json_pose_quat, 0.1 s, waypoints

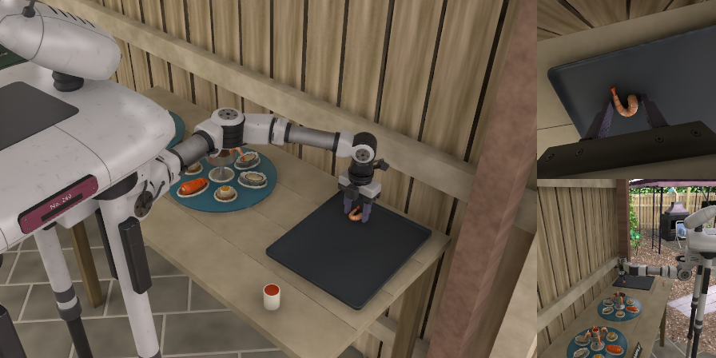R 787 -296 19, 1 0 -100, -7 -100 0, 49. Base. Camera -340 -847 1051, 64 49 -60, 61 -79 0
{"arm": {"position": [0.787, -0.296, 0.019], "rotation": [0.001, 0.999, -0.037, 0.003], "gripper": 0.049}, "base": [0.000, 0.000, 0.000]}

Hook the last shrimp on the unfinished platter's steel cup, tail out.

{"arm": {"position": [0.787, -0.296, 0.030]}, "base": [0.000, -0.001, 0.000]}
